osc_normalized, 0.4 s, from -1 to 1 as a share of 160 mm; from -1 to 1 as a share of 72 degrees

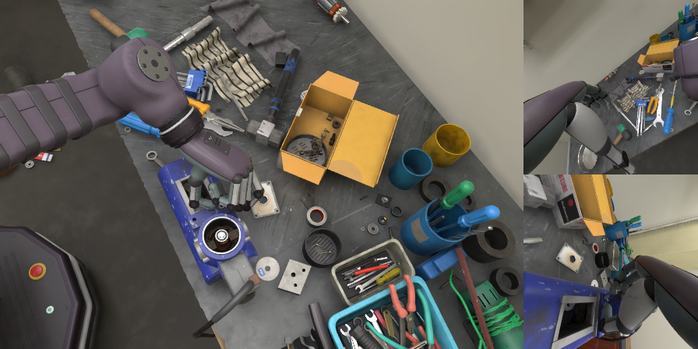R 699 -208 104, -28 -50 -82, 84 -54 4, 10, tips 15 22 122, 16 60 123, 7 35 79, -9 32 70, -22 32 63. L 611 175 333, 0 0 -100, -100 0 0, 114, tips 15 24 137, 21 -109 141, 4 -109 140, -13 -110 136, -28 -111 118. Camera 622 -391 690, 26 33 -91, 87 -49 7

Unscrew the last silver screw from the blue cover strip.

[-0.007, 0.012, -0.002, 0.005, -0.003, -0.083, 0.91, -0.009, 0.004, -0.011, 0.011, -0.053, 0.002, 0.000, 0.000, 0.000, 0.000, 0.000, 0.000, 0.000, 0.000, 0.000, 0.000, 0.001, 0.000, 0.000, 0.000, 0.000, -1.00, 0.000, 0.000, 0.000, 0.000, 0.000, 0.000, 0.000, 0.000, 0.000, 0.000, 0.000, 0.000, 0.000, 0.000, 0.000]
